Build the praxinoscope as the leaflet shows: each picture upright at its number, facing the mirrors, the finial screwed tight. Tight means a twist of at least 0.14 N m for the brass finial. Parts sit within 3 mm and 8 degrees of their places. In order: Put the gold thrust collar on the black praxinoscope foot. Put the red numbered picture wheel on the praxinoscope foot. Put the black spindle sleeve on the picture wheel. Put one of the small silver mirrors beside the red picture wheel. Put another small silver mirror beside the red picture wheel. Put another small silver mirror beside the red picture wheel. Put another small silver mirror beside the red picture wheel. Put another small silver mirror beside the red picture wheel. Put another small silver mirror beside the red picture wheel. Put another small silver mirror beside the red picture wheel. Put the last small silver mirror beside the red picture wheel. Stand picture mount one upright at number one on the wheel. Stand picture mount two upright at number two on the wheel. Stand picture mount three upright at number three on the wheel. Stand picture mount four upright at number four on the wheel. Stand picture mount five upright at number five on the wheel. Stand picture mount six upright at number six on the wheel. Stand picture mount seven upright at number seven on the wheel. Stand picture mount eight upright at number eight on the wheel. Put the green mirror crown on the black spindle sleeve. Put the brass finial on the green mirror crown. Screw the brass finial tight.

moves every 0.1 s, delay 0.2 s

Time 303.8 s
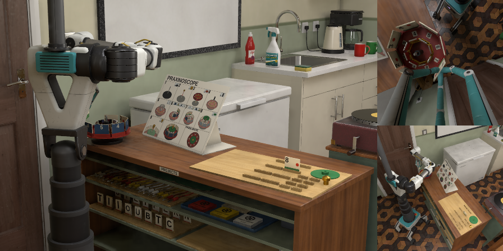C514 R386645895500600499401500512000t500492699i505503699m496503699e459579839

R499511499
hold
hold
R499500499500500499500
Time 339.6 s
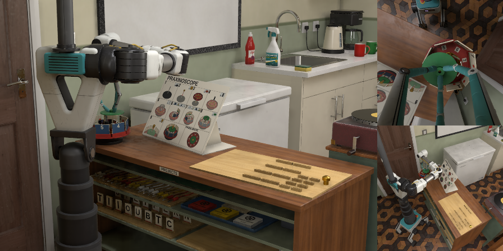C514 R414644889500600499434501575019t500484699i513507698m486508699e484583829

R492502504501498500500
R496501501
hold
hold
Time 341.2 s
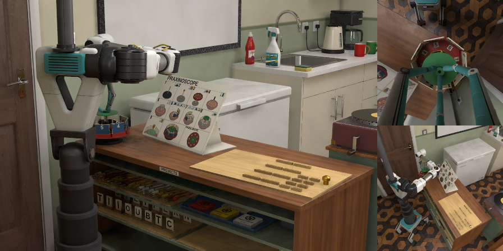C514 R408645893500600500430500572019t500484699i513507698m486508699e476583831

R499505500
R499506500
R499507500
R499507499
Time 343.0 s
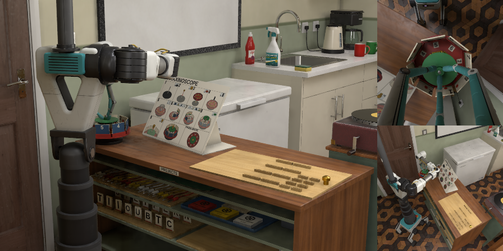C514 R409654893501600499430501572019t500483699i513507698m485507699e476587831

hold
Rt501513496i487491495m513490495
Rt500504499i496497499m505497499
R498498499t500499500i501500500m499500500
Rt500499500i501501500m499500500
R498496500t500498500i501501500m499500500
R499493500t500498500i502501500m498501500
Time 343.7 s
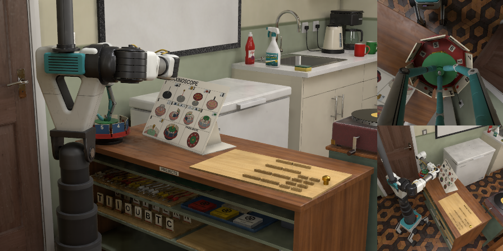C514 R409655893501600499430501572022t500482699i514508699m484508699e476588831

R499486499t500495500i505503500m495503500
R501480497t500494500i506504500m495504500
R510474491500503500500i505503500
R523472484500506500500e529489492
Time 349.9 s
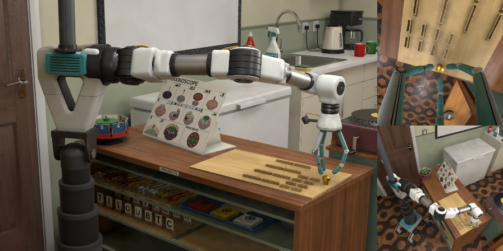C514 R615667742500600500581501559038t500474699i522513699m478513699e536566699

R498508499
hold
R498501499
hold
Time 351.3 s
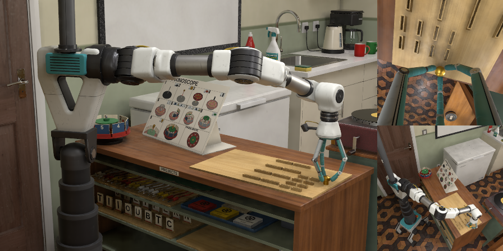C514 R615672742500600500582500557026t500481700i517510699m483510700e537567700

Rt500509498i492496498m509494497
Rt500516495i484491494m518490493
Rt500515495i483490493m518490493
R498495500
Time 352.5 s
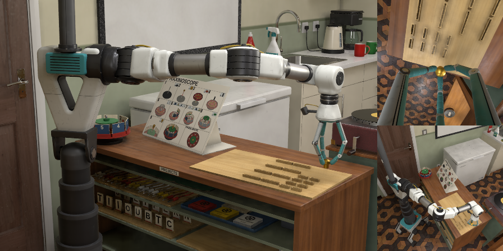C514 R614655743501600500581500559022t500484699i515509699m484510699e535565696

R439482545500459500500
R435491548500456500500
R433495548500455500500e499502498
R433497549500455501500e502504503
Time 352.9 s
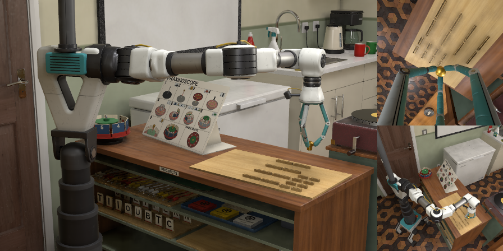C514 R600644754501600500555500583022t500484699i515510699m485510699e532563691

R433497549500455501500e504506506
R433497548500456501500e507504512
R433497548500456501500e509506515
R432497548500456501500e511508519
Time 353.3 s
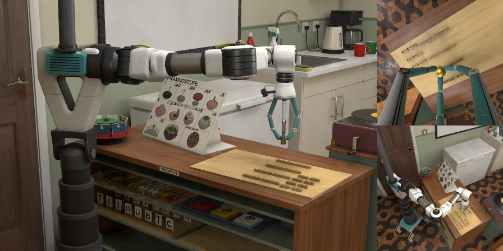C514 R579644770501600500509500600022t500484699i515510699m485510699e531563690

R432497548500455501500
R432497548500455501500
R433497547500455501500
R433498547500455501500
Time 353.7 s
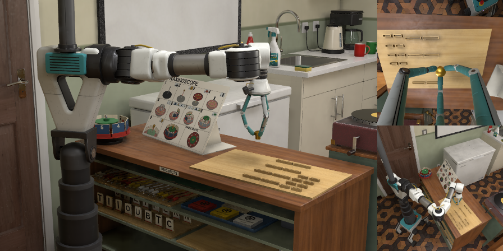C514 R559643786501600500461501592022t500484699i515510699m485510699e535565696

R433497547500455501500i476486489m525486489
R432497547500455501500
R432497546500455500500
R431498546501456500500
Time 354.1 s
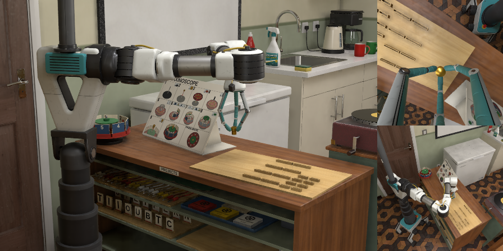C514 R538643802500600499422501563022t500484699i515510699m485510699e540568708

R431498546501456501500
R431498546501455501500e504518569
R432497546500455501500e500516573
R432497546500455500500
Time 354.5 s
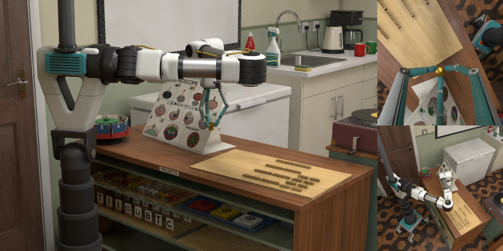C514 R517642817500600500402500519022t500484699i515510699m485510699e545574727

R432497546501456500500
R431497545501456500500
R431497545501456500500
R431497545500455500500
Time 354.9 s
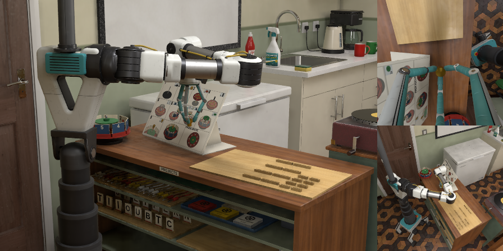C514 R497642832500600500405500470022t500484699i515510699m485510699e544580752

R431498545500455500500e469509573
R431498545501455500500m525487490e464505571
R431498544501455500500e460503567
R430498544501455501500e456502564
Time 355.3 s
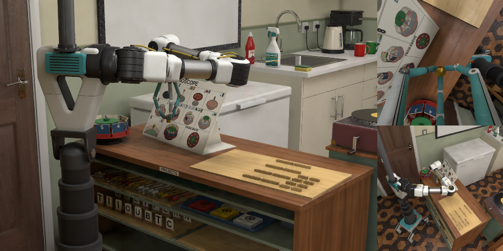C514 R476642847500600499430500429022t500484699i515510699m485510699e537584778

R430497544501455501500t500511497i484490494m518491494
R430498544501455501500
R431497544501455500500t500513496i480489492m520490492
R431498544501456500500t500516495i477488491m523488491
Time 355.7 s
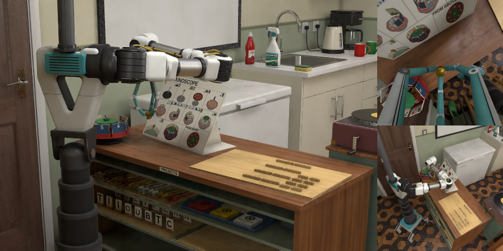C514 R454642862500600499472499404022t500484699i516509699m485510699e523585800

R430498544501456500500t500518494i475487489m525487490
R430498543501456500500
R431498542501456500500
R437498539501459500500t500517494
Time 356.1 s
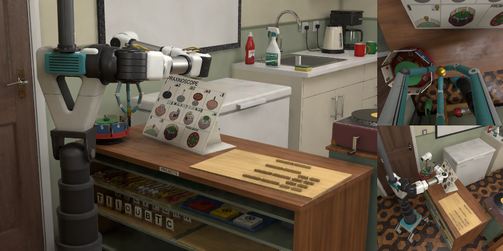C514 R433641877500600499520499402022t500484699i515509699m485510699e505584817

R445499533502464500500
R458500525502473501500
R473503516502482501500
R485504509501490501500t500514496i479489492m521488492
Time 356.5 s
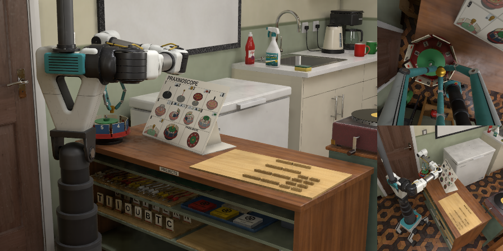C514 R414641890500600499560499420022t500484699i515510699m485510699e484582829

R492503504501495500500t500511497i483491493m518491493
Ri482491493
R497500500
hold
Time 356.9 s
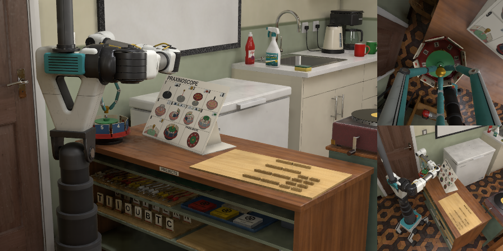C514 R409643893500600500569500428022t500484699i516510699m485510699e477582831

R499499499500499500500
R499499499
hold
hold
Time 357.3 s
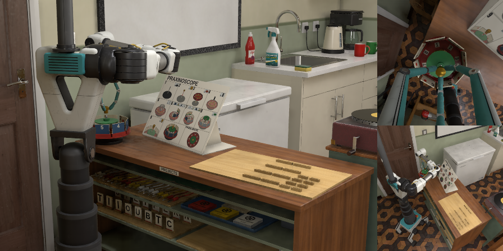C514 R409643893500600500570500428023t500484699i516510699m485510699e476582831

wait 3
R499499498
hold
hold
R499499499
hold
hold
R499500499
R499502499
R499505499
R499506499e500501500
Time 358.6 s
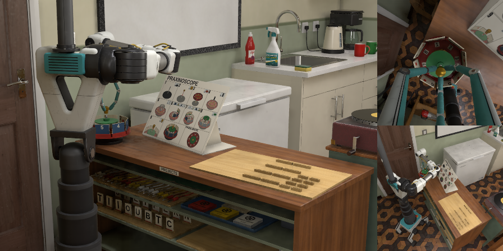C514 R409643893500600500570500428023t500484699i516510699m485510699e477582831

R499507499e500501500
R499507499
R498507499
hold
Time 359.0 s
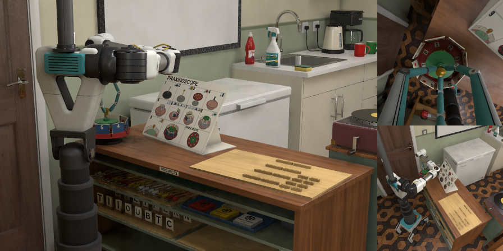C514 R409645893500600500570500428023t500484699i516510699m485510699e477583831

hold
R499500499
R499500499t501511497i481491493m517490494
hold
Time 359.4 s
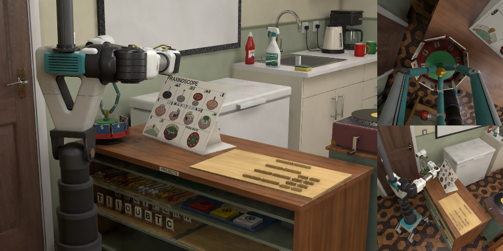C514 R409647893500600500570500428023t500484699i516510699m485510699e477583831

hold
R499499499500506500500
R499498499500512500500t501512496
R499498499500523500500t501513496i479491492m518490493
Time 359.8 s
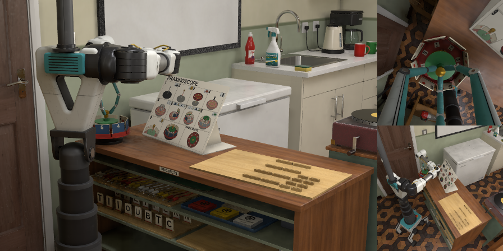C514 R409647893500600500570500428023t500483699i516509699m485509699e477584831

R499498499500534500500t501515495i477490491m521489492
R499498499500548500500t501517494i475489489m523487490
R499498499500559500500t501518494i474488489m525487490
R499498498500567500500t501517494e498505500
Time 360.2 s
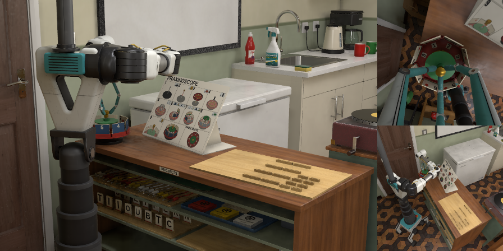C514 R409647893500600500554500416022t500483699i516509699m485510699e477584831

R499498498500571500500t501517494
R499499498500572499500
R499499498500573499500
R499499498500573500500
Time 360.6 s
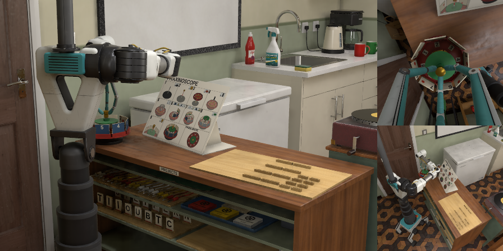C514 R409647893500600500490500401022t500483699i516509699m485510699e476586831

R499499499500573500500e497508500
R499499499500573500500
R498499499500573500500e497504500
R498499499500573500500t501511497i481493494m516490494e499496501
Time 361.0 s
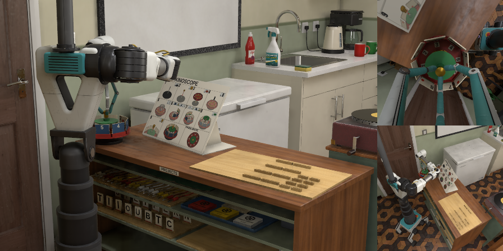C514 R409647893500600500422500437022t500483699i515509699m485510699e476589831

R498499499500573500500t501511497i482494494
R498499499500573500500t501512496i479492492m518490493e499499500
R498499499500573500500t501513496m518490493
R498499499500573500500t501512497i480492493m517491494e498504500
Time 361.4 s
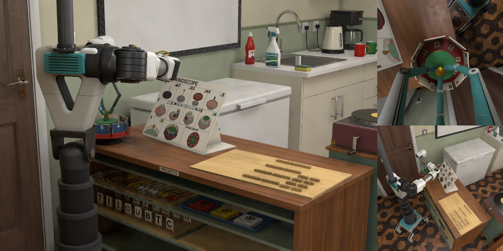C514 R409647893500600500401500511023t500483699i516509699m485509699e475589831

R498499499500573500500t501512497e500496501
R499499500500573500500t501513496i479492492m518490493
R499499500500573500500t501512496i481492493m517491494e501499500
R499499500500573500500t501514495i479491491m519490492
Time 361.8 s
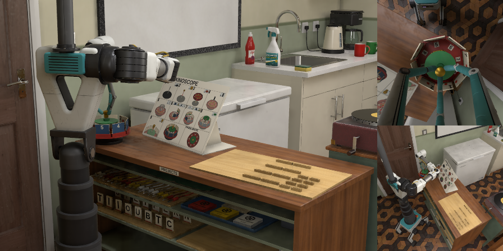C514 R409648893500600500438500579022t500483699i515509699m485509699e475590831

R499499500500573500500t501512496i481492493m517491494e500504499
R499499500501573500500t501512497e502496500
R499499499501573500500t501514496i479491492m519490493
R499499499501573500500t501516495i477490491m522489491e501499500
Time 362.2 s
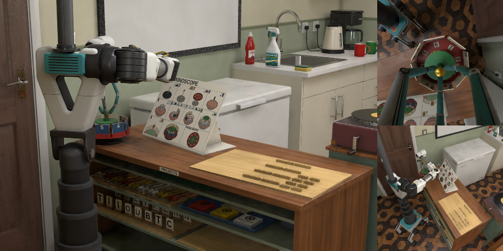C514 R409648893500600500513500599022t500483699i515509699m485509699e475590831

R499500499500573500500t501519493i475488489m525488489
R499499500500573500500t501512496i481492493m517491494
R499499500500571500500t501512496
R500499500500564500500t501512497e498508499
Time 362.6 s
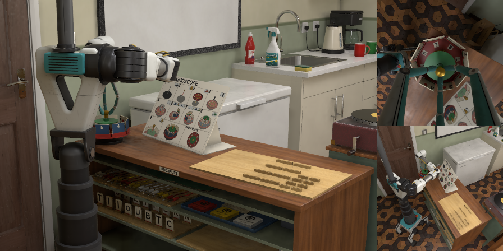C514 R409648893500600500580500561022t500483699i515509699m485509699e475590831

R500500499500553500500t501512497
R500499499500536500500t501512496
hold
R499499499t501513496i480491493m518491493
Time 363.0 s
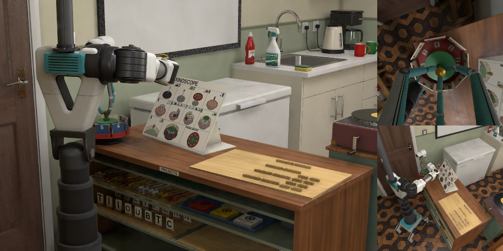C514 R409648893500600500600500494022t500483699i515509699m484509699e474593830

Rt501515495i478490491m521490491
Rt501517494i476489490m524488490
Rt501512496i481492493m517492494
Rt501509497i486494495m513494495
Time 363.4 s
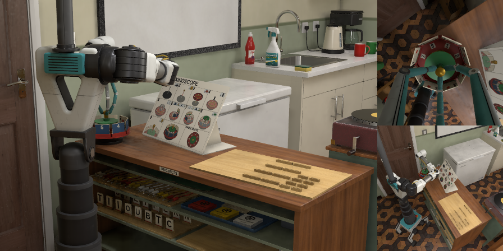C514 R409648893500600500597500477022t500483699i515509699m485509699e474594830

Rt500503500i495498499m504498499
R499499499500499499500t500499500i501500500m499500500
R499500499500496499500t500499500i501501500m499500500
R499500499500492500500t500499500i501501500m499501500
R499500499500482500500t500498500i501501500m499501500
R499499499500469500500t500496500i503502500m497502500
R499499499500453500500
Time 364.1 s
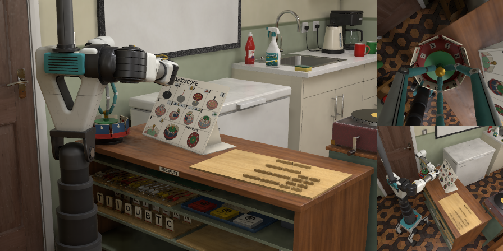C514 R409648893500600500598500480027t500481699i517510699m483510699e474593830

R499499499500440500500t500498500i502501500e504489501
R499499499500432500500t500499500
R499498499500428500500t500499500i501500500
R498498499500427500500
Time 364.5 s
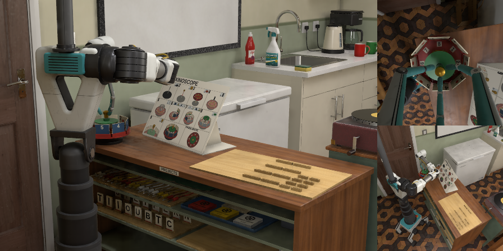C514 R409648893500600500597500523034t500477700i520512699m480512699e474592831

R498498499500427500500
R499499499500426500500e502490501
R499499499500426500500m499500500
R499499500500426500500
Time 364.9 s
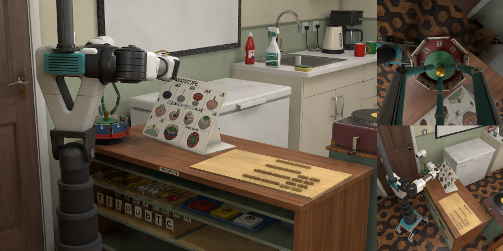C514 R409648893500600500553500585035t500476700i521512699m480512699e475589831

R499499499500426500500
R499499499500426500500
R499499499500426500500e502490501
R499499499500426500500
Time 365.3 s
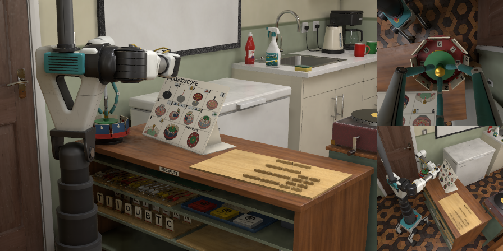C514 R409648893500600500476500597036t500476700i521512699m479512699e476586831

R499499500500426500500
R499499499500426500500
R498499499500427500500
R498499499500427499500
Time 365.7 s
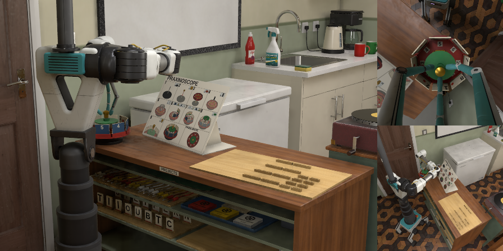C514 R409648893500600500413500550036t500476700i521512699m479512699e477583831

R498498499500426499500e500493500
R499498499500426500500
R499498499500426500500
R499499499500426500500
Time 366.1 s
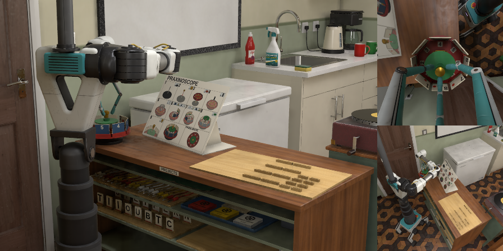C514 R409648893500600500404500473036t500476700i521512699m479512699e477582831

R499499499500426500500e499495501
R499499499500426500500
R499499499500426500500
R499499500500426500500
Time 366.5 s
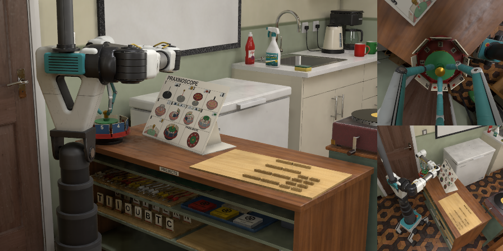C514 R409648893500600500453500412036t500476700i521512699m479512699e477581831

R499499500501428500500e501496500
R499499500501435500500
R499499499500446500500
R499499498500464500500
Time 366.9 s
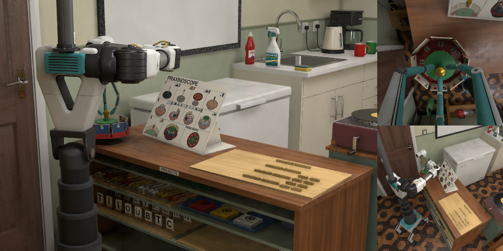C514 R409648893500600500531500405036t500476700i521512699m479512699e477579831

hold
hold
R499499499
hold
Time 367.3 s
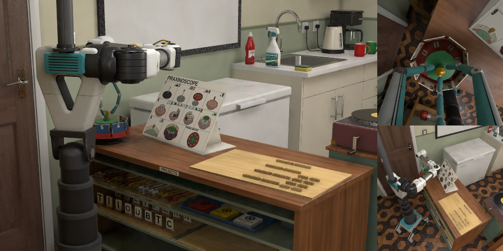C514 R409648893500600500571500430036t500476700i521512699m479512699e477579831

hold
Rt500503500i498499500m503499500
Rt500505500i496498500m504498500
Rt500505500m504498500
Rt500505500i496498500m504498500
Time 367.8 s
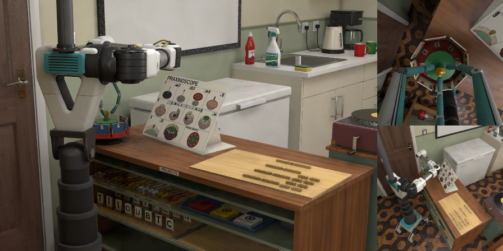C514 R409648893500600500572500431034t500477700i521512699m479511699e478579831

Rt500501500i496498500m504498500
Ri496498500m501500500
Rt500508497i492495497m509495497
Rt500517495i483490493m518489493
R499499499500502500500t500523492i475485489m526485489
R499499499500513500500t500521492
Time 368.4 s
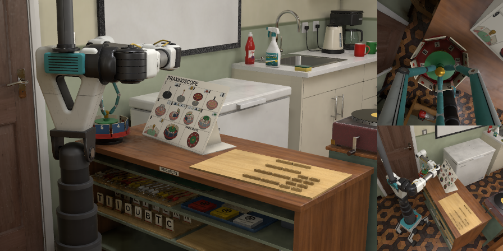C514 R409648893500600500572500431024t500482699i515509699m484509699e478579831

R499499499500528500500i476485489
R499499499500546500500m524484489
R499498499500560500500t500520493e500500500
R499498499500568500500
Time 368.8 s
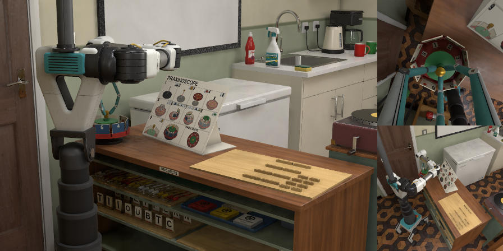C514 R409648893500600500560500420022t500483699i515509699m485510699e478579831

R499498499500572499500
R499499499500574499500
R499499499500574500500
R499499499500575500500e499504500
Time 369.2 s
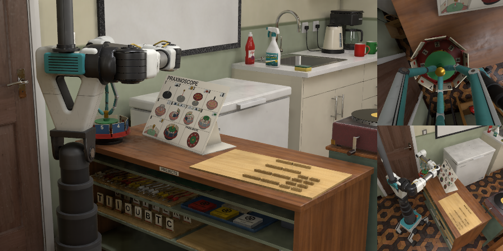C514 R409648893500600500492500400022t500483699i515509699m485509699e478579831

R499499499500575500500
R499499499500575500500m524483489
R499499499500574500500
R499498499500574500500e499504500
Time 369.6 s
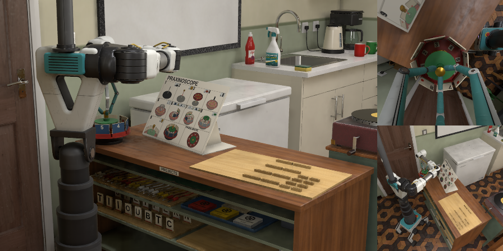C514 R409648893500600500422500437022t500483699i515509699m485509699e477581831

R499498499500574500500
R499498499500575499500
R499499499500575499500
R499499499500575500500e497504501
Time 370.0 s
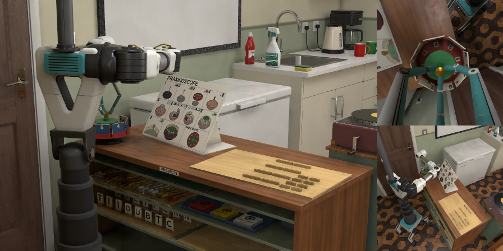C514 R409648893500600500401500513022t500483699i515509699m485509699e477582831

R499499499500575500500
R499499499500575500500i475486489m523482489
R499499499500574500500
R499499499500574500500
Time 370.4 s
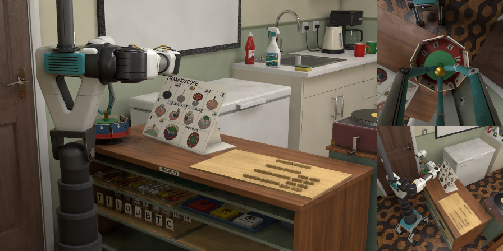C514 R409648893500600500441500581022t500483699i515509699m485509699e477584831

R499498499500574500500e497508500
R499498499500575500500
R499499499500575500500
R499499499500575500500e497507500
